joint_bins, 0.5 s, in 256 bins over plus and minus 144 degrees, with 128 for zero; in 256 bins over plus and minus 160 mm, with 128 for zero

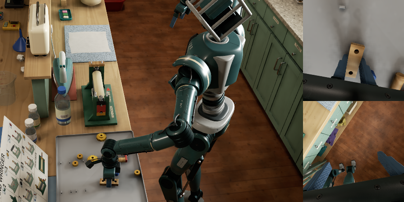R joints 133 75 -106 130 -78 93 -125, 356 -289 1193, 26 1 -96, 0 -100 -1, 110. L joints 94 115 -125 97 -96 60 -164, 179 606 878, 0 0 -100, 53 -85 1, 27. Torso joints 484. Base. Camera -415 1521 2286, 33 -68 -65, -86 -50 9

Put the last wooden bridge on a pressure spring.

128 128 128 128 127 128 128 255 129 130 133 132 127 134 130 44 131 128 128 128
